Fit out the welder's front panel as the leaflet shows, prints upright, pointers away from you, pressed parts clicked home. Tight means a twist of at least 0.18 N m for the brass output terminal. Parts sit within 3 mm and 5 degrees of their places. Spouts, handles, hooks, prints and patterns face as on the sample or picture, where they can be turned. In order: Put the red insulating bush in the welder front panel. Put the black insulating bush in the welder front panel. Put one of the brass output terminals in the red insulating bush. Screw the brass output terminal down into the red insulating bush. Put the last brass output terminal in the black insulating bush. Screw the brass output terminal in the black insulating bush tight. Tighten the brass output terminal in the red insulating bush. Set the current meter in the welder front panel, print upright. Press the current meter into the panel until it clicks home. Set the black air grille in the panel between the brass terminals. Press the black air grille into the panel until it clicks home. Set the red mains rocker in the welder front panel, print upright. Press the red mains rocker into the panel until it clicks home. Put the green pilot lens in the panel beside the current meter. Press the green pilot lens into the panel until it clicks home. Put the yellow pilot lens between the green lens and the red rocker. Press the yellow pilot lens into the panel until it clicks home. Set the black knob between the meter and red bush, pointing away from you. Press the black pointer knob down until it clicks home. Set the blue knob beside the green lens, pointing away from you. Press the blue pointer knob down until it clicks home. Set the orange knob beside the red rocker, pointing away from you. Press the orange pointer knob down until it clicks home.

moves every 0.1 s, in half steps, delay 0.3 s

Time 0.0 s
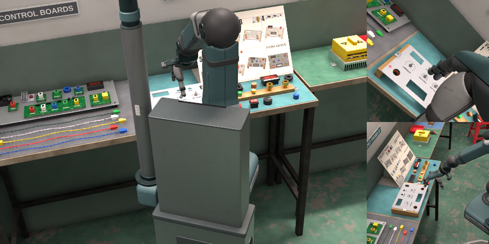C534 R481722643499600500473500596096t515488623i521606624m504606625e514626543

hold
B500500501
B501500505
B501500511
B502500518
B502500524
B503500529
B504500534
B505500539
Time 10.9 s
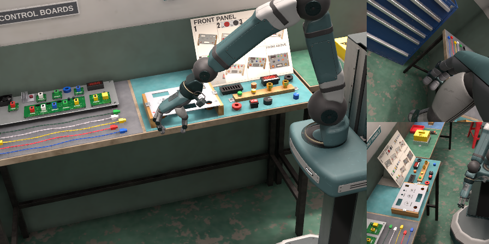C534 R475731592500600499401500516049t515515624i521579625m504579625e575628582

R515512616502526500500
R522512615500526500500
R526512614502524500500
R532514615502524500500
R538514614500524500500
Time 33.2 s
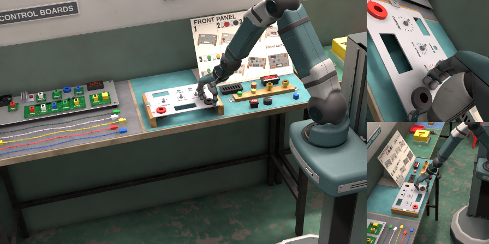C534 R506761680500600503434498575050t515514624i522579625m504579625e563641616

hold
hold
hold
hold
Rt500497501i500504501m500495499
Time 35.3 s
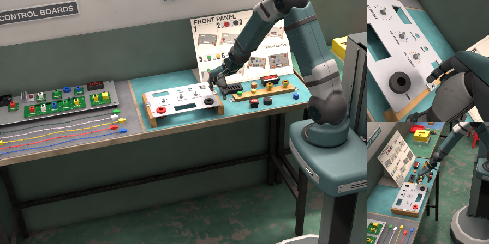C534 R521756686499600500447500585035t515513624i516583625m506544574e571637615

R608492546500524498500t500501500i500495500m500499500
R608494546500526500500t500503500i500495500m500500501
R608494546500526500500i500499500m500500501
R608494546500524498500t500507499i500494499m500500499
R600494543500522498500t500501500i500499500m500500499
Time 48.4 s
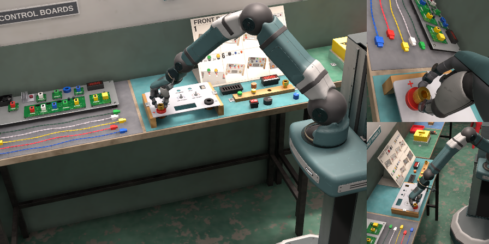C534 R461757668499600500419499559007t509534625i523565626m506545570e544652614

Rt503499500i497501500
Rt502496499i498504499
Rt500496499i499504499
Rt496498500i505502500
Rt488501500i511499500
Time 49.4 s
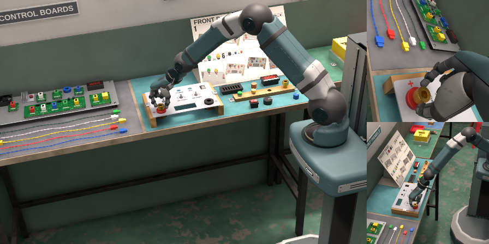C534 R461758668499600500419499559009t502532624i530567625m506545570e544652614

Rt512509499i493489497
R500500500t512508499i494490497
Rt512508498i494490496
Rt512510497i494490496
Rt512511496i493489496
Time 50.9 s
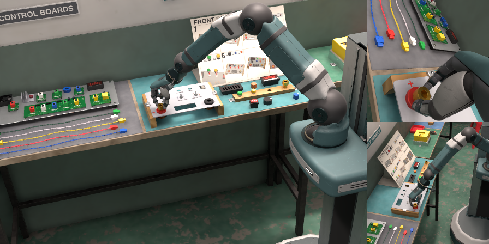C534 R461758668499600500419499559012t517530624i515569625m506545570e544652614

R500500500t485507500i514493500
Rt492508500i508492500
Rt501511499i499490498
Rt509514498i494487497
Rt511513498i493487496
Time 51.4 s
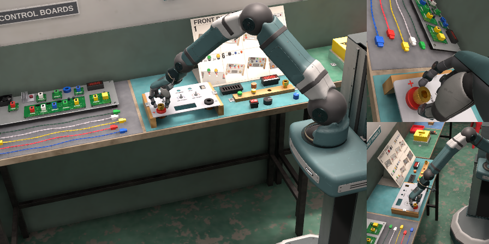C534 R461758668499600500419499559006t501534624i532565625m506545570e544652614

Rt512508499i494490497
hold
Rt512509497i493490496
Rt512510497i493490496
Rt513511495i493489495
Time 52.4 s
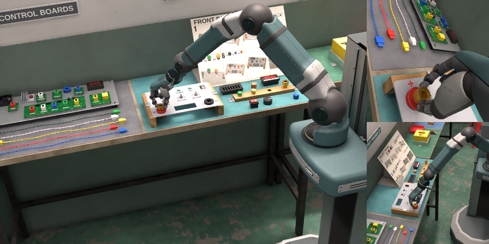C534 R461758668499600500419499559008t513532624i519566625m506545570e544652614

Rt501496500i499504500
Rt499496500i501504500
Rt494498500i507502500
Rt487502500i512498500
Rt484506500i514494500
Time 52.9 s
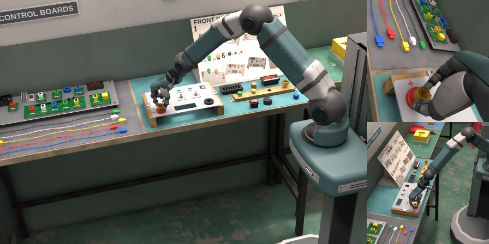C534 R461758668499600500419499559013t517530624i515570625m506545570e544652614

Rt488508500i510492500
Rt498509499i503491499
Rt507512498i496488497
Rt511514497i493487496
Rt512508499i494490497
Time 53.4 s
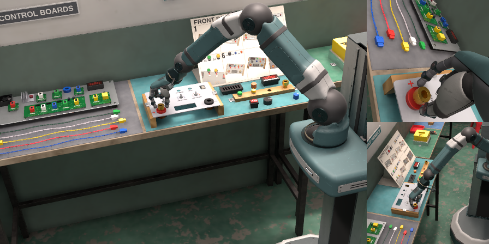C534 R461758668499600500419499559006t500534625i531564625m506545570e544652614

Ri494490497
Rt512508498
Rt512510497i493490496
Rt512511496
Rt513512495i493488495
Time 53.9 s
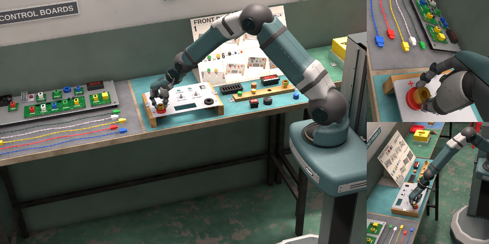C534 R461758668499600500419499559003t505536625i528563625m506545570e544652614

Rt512513495i494487495
Rt511514495
Rt509515495i497486496
Rt504500500i497500500
Rt502497499i498503500
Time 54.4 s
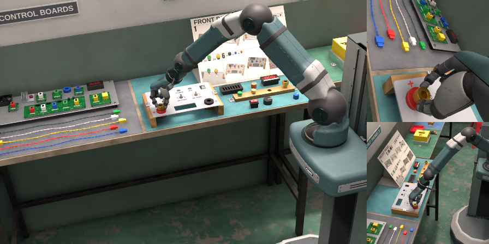C534 R461758668499600500419499559008t513532625i519566625m506545570e544652614

Rt501496499i499504499
Rt497497499i504503499
Rt490500500i510500500
Rt485505500i515496500
Rt485507500i513493500
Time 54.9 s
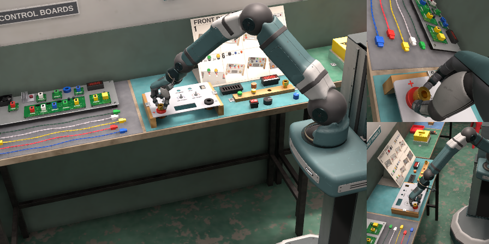C534 R461758668499600500419499559014t517529624i515570625m506545570e544652614

Rt493509500i506492500
Rt503511499i498489498
Rt510514498i493486497
Rt512509499
Rt512508499i494490497
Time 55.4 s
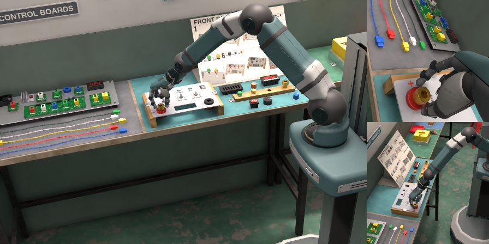C534 R461758668499600500419499559001t501537624i531562625m506545570e544652614

Rt512508498
Rt512509497i494490496
Rt512510496i493490495
Rt513511495i493489495
Rt512513495i493488495
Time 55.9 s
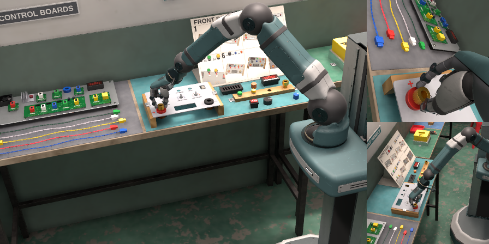C534 R461758668499600500419499559003t505536624i528562625m506545570e544652614

Rt512514495i495487496
Ri496486496
Rt504500500i496500500
R500500500t502498500i498502500
Rt501496500i499504500
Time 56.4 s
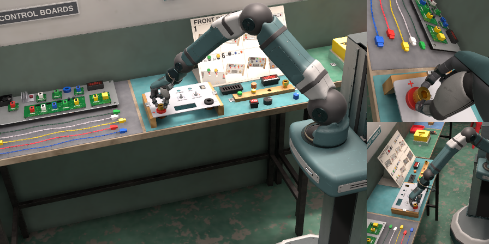C534 R461758668499600500419499559009t514532624i518567625m506545570e544652614

Rt499497499i502503499
Rt493499500i508501500
Rt486503500i513497500
Rt484507500i514494500
Rt490508500i509492500
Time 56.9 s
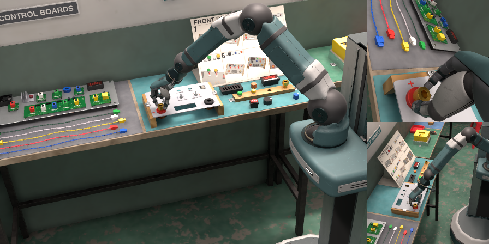C534 R461758668499600500419499559015t515528624i518571625m506545570e544652614

Rt500510499i502491499
Rt508513498i495487497
Rt511514497i493486496
Rt512508499i494490497
Ri494490497
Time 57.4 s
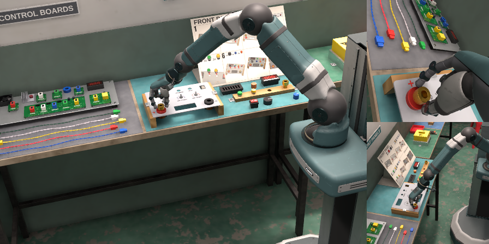C534 R461758668499600500419499559001t502537624i531561625m506545570e544652614

Rt512508498i493490496
Rt512510497i493490496
Rt513511495i493489495
Rt513512495i494488495
Rt512514495i494487496
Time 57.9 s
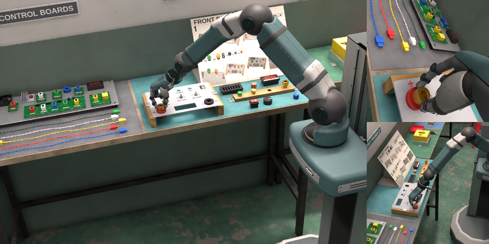C534 R461758668499600500419499559004t505535625i526563625m506545570e544652614

Rt511515495
Ri498486496
Rt503499499i498501499
Rt501496499i498504499
Ri499504499
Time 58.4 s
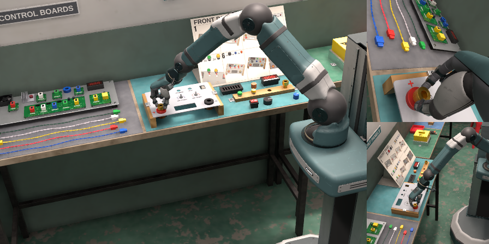C534 R461758668499600500419499559009t516532625i517567626m506545570e544652614

Rt495498500i504502500
Rt488501500i511499500
Rt484505500i515495500
Rt487507500i513493500
Rt496509500i505492500
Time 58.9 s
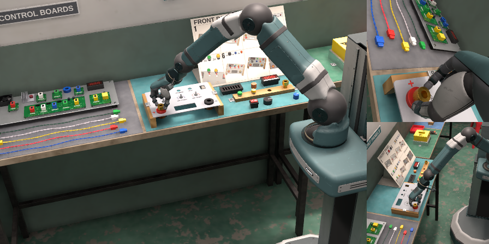C534 R461758668499600500419499559015t515528624i517571625m506545570e544652614

Rt505512499i497489498
Rt511514498i493486497
Rt512509499i494490497
Ri494490497
Rt512508498i494490496
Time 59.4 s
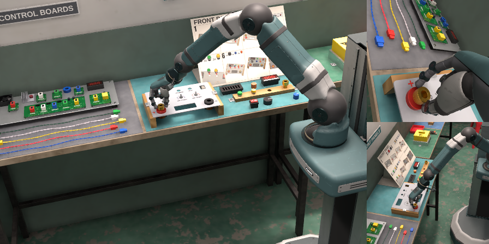C534 R461758668499600500419499559000t502538624i530561625m506545570e544652614

Rt512510497i493490496
Rt512511496
Rt512512495i493489495
Rt512513495i494487495
Rt512514495i495487496
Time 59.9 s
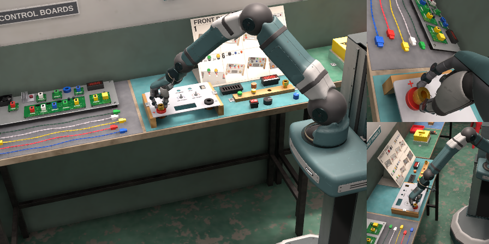C534 R461758668499600500419499559005t507535625i525564625m506545570e544652614

Ri497486496
Rt504500499i497500500
Rt502497499i498503499
Rt501496499i499504499
Rt498497500i503503500
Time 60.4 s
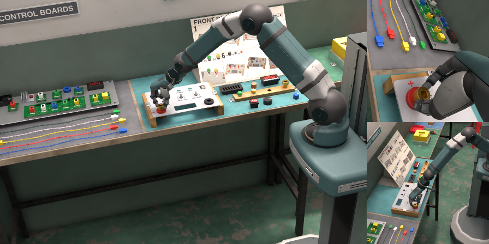C534 R461758668499600500419499559009t516532625i516567625m506545570e544652614

Rt491500500i509501500
Rt486504500i514496500
Rt485507500i514493500
Rt492508500i508492500
Rt501511499i499490499
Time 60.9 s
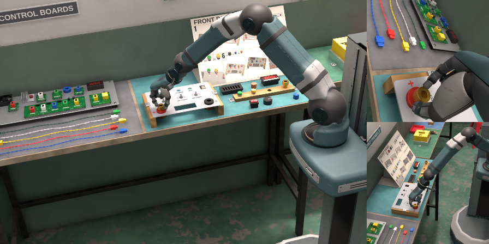C534 R461758668499600500419499559013t509529624i524570625m506545570e544652614

Rt509514498i494487497
Rt511513498i493487496
Rt512508499i494490497
Ri494491497
Rt512509497i493490496
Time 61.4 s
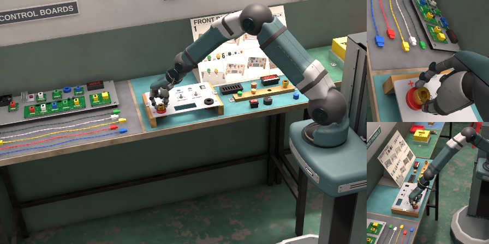C534 R461758668499600500419499559000t503538624i530561625m506545570e544652614

R500502500t512510496
Rt512511495i493489495
Rt512513495i493488495
Rt512514495
Ri496486496
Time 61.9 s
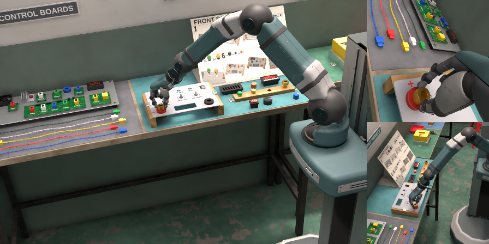C534 R461758668499600500419499559005t507534624i525564625m506545570e544652614

Rt508516495
Rt503499500i497502500
Rt502496500i499504500
Rt500496500i501504500
Rt494498500i506502500
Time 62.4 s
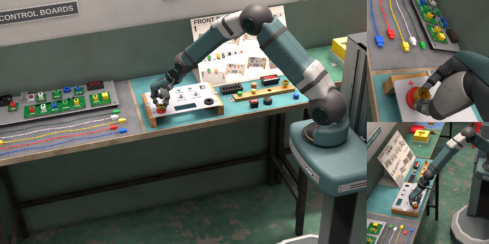C534 R461758668499600500419499559010t517531625i515567625m506545570e544652614

Rt487502500i512498500
Rt484506500i514494500
Rt489508499i511493499
Rt497510499i503491499
Rt506512498i496488497
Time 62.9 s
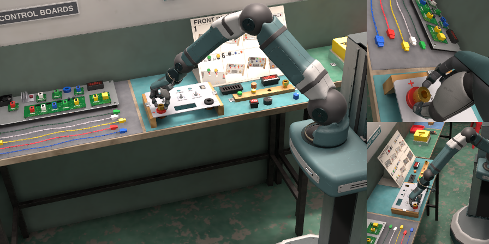C534 R461758668499600500419499559013t508529625i524569625m506545570e544652614

Rt511514498i493486497
Rt512509499i494490497
hold
Rt512509497i494490496
Rt512510497i493490496
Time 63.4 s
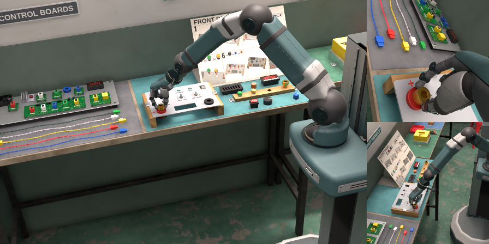C534 R461758668499600500419499559000t503538624i529561625m506545570e544652614

Rt513511496i493490496
Rt513512495i493489495
Rt512513495i494487495
Rt511514495i495486496
hold
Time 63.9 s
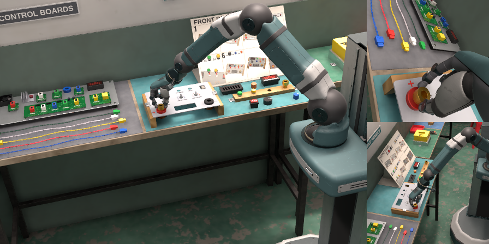C534 R461758668499600500419499559006t508534625i523565626m506545570e544652614

Rt503500499i497501500
Rt502497499i499503499
Rt501496499i499504499
Rt497498500i504503500
Rt490500500i510500500
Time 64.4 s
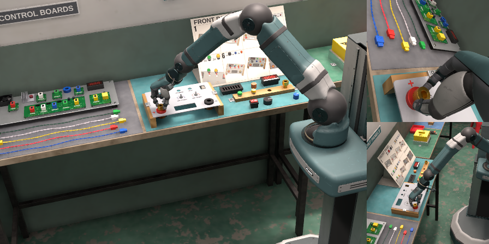C534 R461758668499600500419499559011t517531624i515568625m506545570e544652614

Rt485505500i515496500
Rt486507500i513493500
Rt493509500i506492500
Rt503511499i498489498
Rt510514498i493486497
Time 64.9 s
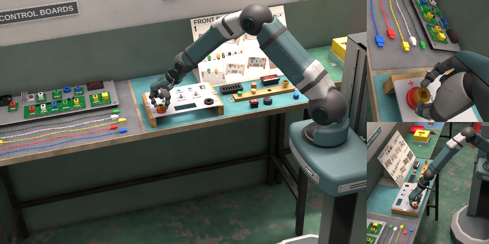C534 R461758668499600500419499559011t505530624i528568625m506545570e544652614

Rt512509499
Rt512508499i494490497
Rt512508498
Rt512509497i493490496
Rt512511496i493490495
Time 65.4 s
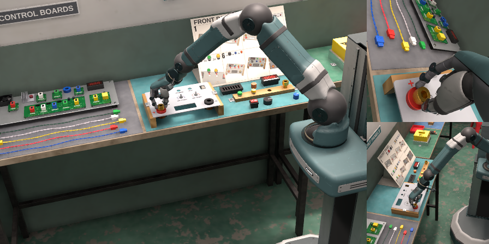C534 R461758668499600500419499559001t504538624i529561625m506545570e544652614

Rt513512496i493489495
Rt512513495i494488495
Rt512514495i495487496
Ri496486496
Rt504500500i496500500
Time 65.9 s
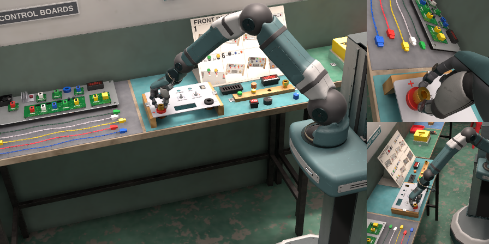C534 R461758668499600500419499559007t510533625i522565625m506545570e544652614

Rt502498500i498502500
Rt501496499i499504499
Rt499497499i502503499
Rt493499499i508501500
Rt486503500i513497500
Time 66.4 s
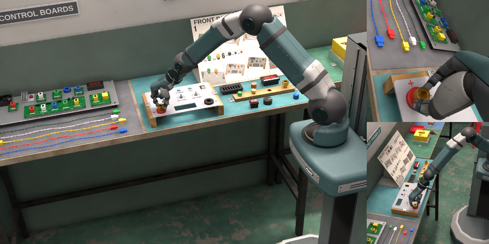C534 R461758668499600500419499559012t517530625i515569625m506545570e544652614

Rt484507500i514494500
Rt490508500i509493500
Rt500510499i502491499
Rt508513499i495487498
Rt511514498i493486496
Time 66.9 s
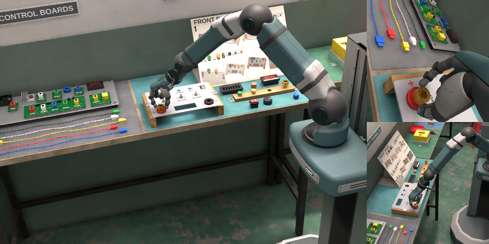C534 R461758668499600500419499559009t502532624i530567625m506545570e544652614

Rt512509499i494490497
Ri494491496
Rt512509497i493490496
Rt512510497i493490496
Rt513511496i494489496
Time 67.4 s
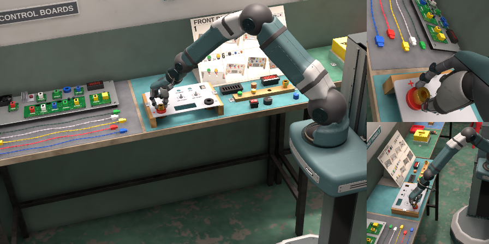C534 R461758668499600500419499559001t504537624i529561625m506545570e544652614

Rt513512495i494488495
Ri494487495
Rt511515494
Ri498486496
Rt503500500i497501500
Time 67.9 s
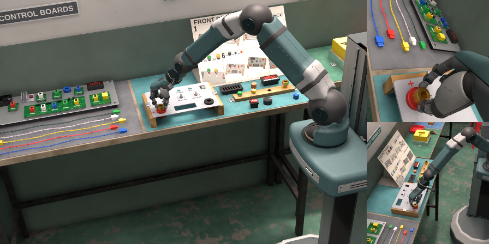C534 R461758668499600500419499559008t511533625i521566625m506545570e544652614

Rt502496500i498504500
Rt501496500i500504500
Rt495498500i505503500
Rt488501500i511499500
Rt484506500i515495500
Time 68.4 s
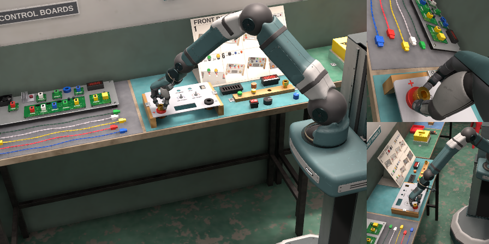C534 R461758668499600500419499559014t518529624i515570625m506545570e544652614

Rt487507499i513493499
Rt496509499i505492499
Rt505512499i497489498
Rt510514498i492486497
Rt512509499i493490497
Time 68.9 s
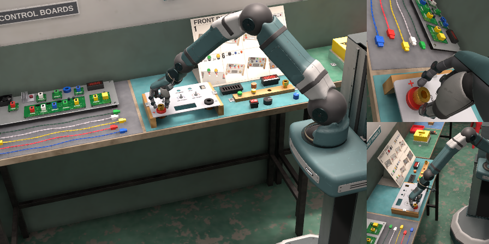C534 R461758668499600500419499559007t501533624i532565625m506545570e544652614

R500502500
Rt512509498
Rt512510497i494490496
Rt512511496i493490496
Rt513512495i493489495
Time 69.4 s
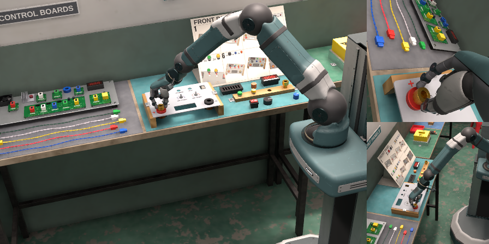C534 R461758668499600500419499559002t505536625i528562625m506545570e544652614

Rt512513495i494488496
Rt511514495i495486496
Rt510515495
Rt504500500i497500500
Rt502497499i499503499
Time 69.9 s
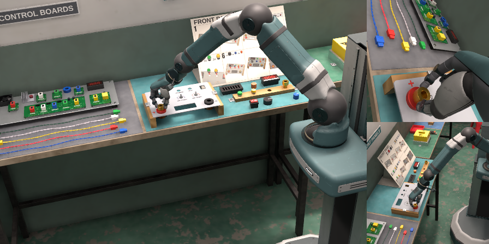C534 R461758668499600500419499559008t512532624i519566625m506545570e544652614

Rt501496499i499504499
Rt498497499i503503500
Rt491500500i509501500
Rt485504500i514496500
Rt485507500i514493500
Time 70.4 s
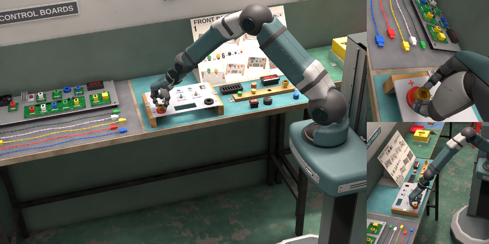C534 R461758668499600500419499559014t518529624i515570625m506545570e544652614

Rt492508500i508492500
Rt501511500i499490499
Rt509513498i494487497
Rt511513497i493487496
Rt512508499i494490497
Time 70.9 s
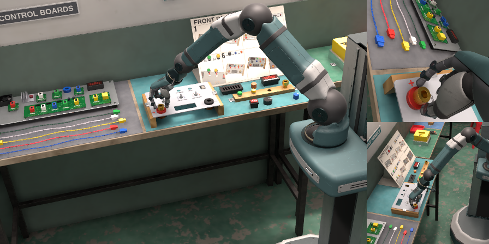C534 R461758668499600500419499559004t501535624i532563625m506545570e544652614

Rt512508499
Rt512509497i493490496
Rt512510496
Rt513511495i493489495
Rt513513495i494488495
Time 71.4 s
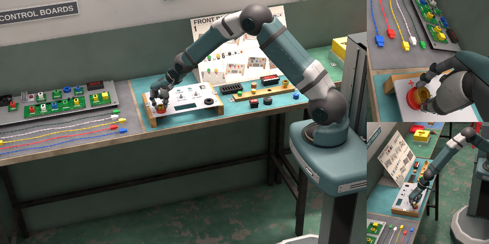C534 R461758668499600500419499559003t505536625i527563625m506545570e544652614

Rt512514495i494487495
Rt510515495i495486496
Rt508516495
Rt503499500i498502500
Rt501496500i499504500
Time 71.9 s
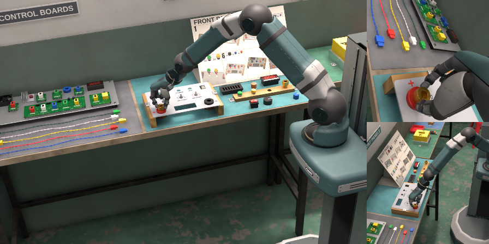C534 R461758668499600500419499559009t515532624i517566625m506545570e544652614

Rt499496499i501504499
Rt494498499i507502500
Rt487502500i512498500
Rt485506500i515494500
Rt489508500i511493500
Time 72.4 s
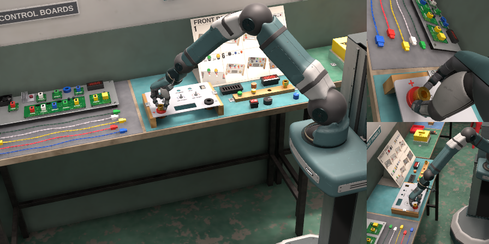C534 R461758668499600500419499559014t517528624i515570625m506545570e544652614

Rt497510499i503491499
Rt506512499i496488498
Rt510514498i492486496
Rt512509499i494490497
Ri494490497
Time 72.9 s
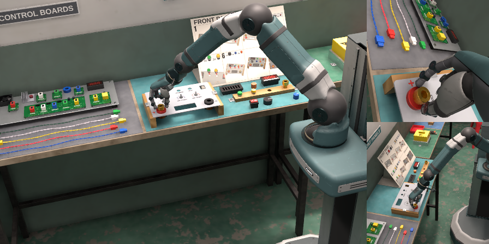C534 R461758668499600500419499559000t502538624i530561625m506545570e544652614

Rt512509498
Rt512510497i493490496
Rt513511496i493489495
Rt513512495i493489495
Rt513513495i494487495
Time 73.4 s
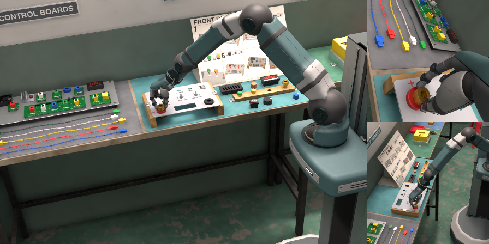C534 R461758668499600500419499559003t505536625i527562626m506545570e544652614

Ri495486496
Rt509515495
Rt504500499i497501500
Rt502497499i498503499
Rt501496499i499504499
